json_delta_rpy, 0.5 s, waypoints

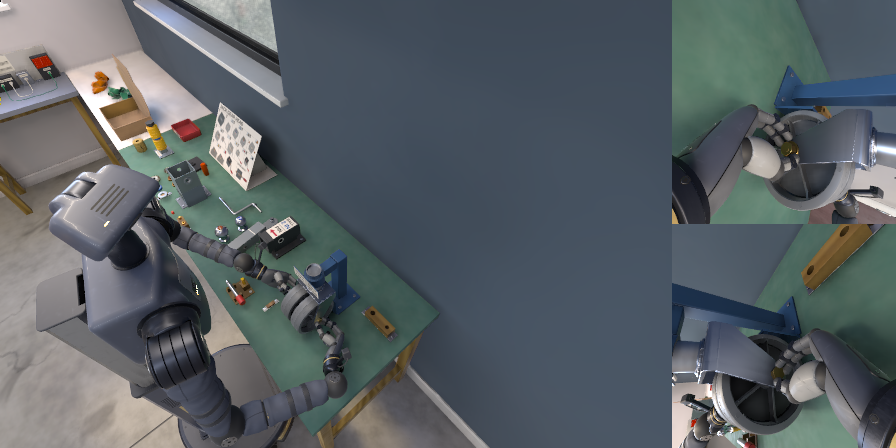R 423 -138 78, -17 99 0, 85 15 -51, 11, tips 13 33 124, 22 60 125, 6 57 125, -10 43 56, -22 42 51. L 396 19 80, 18 -98 0, -74 -13 66, 21, tips 20 -29 124, 24 -65 125, 5 -65 125, -10 -42 57, -22 -41 52. Base. Camera 235 -603 1178, 32 57 -76, 86 -50 -2

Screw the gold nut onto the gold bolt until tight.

{"right": {"position": {"x": 0.0, "y": 3.4, "z": 0.5}, "rotation": {"roll": 0.1, "pitch": 0.0, "yaw": 0.2}, "grip": 0.00, "thumb": {"thumb_x": 5.8, "thumb_y": 28.9, "thumb_z": -12.0}, "index": {"index_x": -1.8, "index_y": -20.9, "index_z": -9.0}, "middle": {"middle_x": -0.5, "middle_y": -8.7, "middle_z": -4.2}, "ring": {"ring_x": -0.2, "ring_y": -0.1, "ring_z": -0.2}, "little": {"little_x": 0.7, "little_y": -0.8, "little_z": 0.8}}, "left": {"position": {"x": -0.5, "y": 0.9, "z": -2.0}, "rotation": {"roll": -15.1, "pitch": 55.7, "yaw": -8.5}, "grip": 0.28, "thumb": {"thumb_x": -4.6, "thumb_y": 2.2, "thumb_z": -0.2}, "index": {"index_x": -1.0, "index_y": -2.0, "index_z": 1.0}, "middle": {"middle_x": 1.1, "middle_y": -2.9, "middle_z": 0.0}, "ring": {"ring_x": -0.9, "ring_y": 1.4, "ring_z": 7.6}, "little": {"little_x": 0.5, "little_y": 1.9, "little_z": 7.0}}}
